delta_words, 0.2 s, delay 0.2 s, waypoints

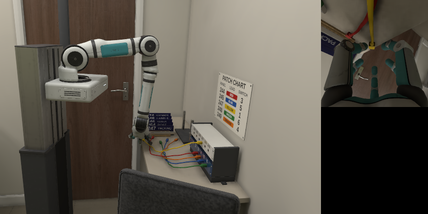R -99 614 1489, -8 64 77, -96 -25 11, 63, tips 0 -40 147, 38 -12 147, 23 32 147, -23 32 147, -38 -12 147. Base. Camera 651, 1 27 96, 100 -5 0

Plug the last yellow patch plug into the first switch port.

R right 2 down 6 away 4 tipnear 1 cw 1 tipleft 2 close 13t500505498i494502499m497496498r503496498l504501498 B500500500
